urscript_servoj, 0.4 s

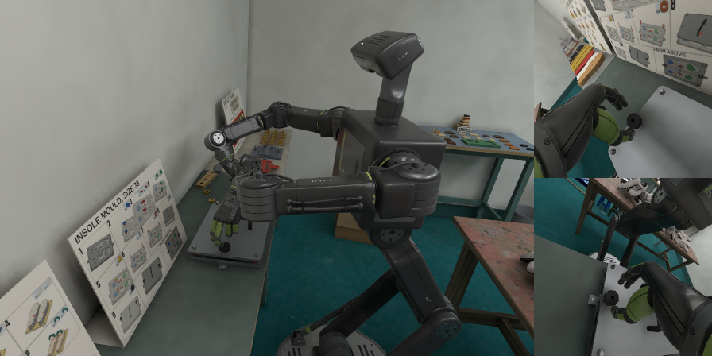R joints 79 57 -92 90 117 -97 -119, 380 -296 98, 0 1 -100, -87 48 1, 45, tips 15 17 125, 24 76 126, 6 76 125, -10 40 66, -22 39 59. L joints 83 -3 -100 87 63 -111 147, 438 -27 100, 1 1 -100, -54 -84 -1, 44, tips 15 -17 124, 24 -76 125, 7 -77 126, -10 -40 66, -21 -39 59. Torso joints 434. Base. Camera 418 799 699, -10 -89 -44, -99 9 5
servoj([1.3789, 0.9901, -1.6103, 1.5624, 2.0380, -1.6844, -2.0771]) # right
rq_move(137) # right
set_thumb([0.015, 0.017, 0.125]) # right
set_index([0.024, 0.076, 0.126]) # right
set_middle([0.006, 0.076, 0.125]) # right
set_ring([-0.010, 0.040, 0.066]) # right
set_little([-0.022, 0.039, 0.059]) # right
servoj([1.4498, -0.0494, -1.7537, 1.5246, 1.1071, -1.9454, 2.5628]) # left
rq_move(137) # left
set_thumb([0.015, -0.017, 0.124]) # left
set_index([0.024, -0.076, 0.125]) # left
set_middle([0.007, -0.077, 0.126]) # left
set_ring([-0.010, -0.040, 0.066]) # left
set_little([-0.021, -0.039, 0.059]) # left
set_torso([0.434])
set_base([0.000, 0.000, 0.0000])

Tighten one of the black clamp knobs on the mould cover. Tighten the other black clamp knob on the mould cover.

servoj([1.3691, 0.9909, -1.6170, 1.5575, 2.0216, -1.6817, -2.0963]) # right
set_middle([0.006, 0.077, 0.125]) # right
set_little([-0.021, 0.039, 0.059]) # right
servoj([1.4224, -0.0498, -1.7449, 1.5206, 1.0746, -1.9500, 2.5588]) # left
rq_move(136) # left
set_index([0.024, -0.077, 0.125]) # left
set_middle([0.007, -0.077, 0.125]) # left
set_base([0.000, 0.000, -0.0004])
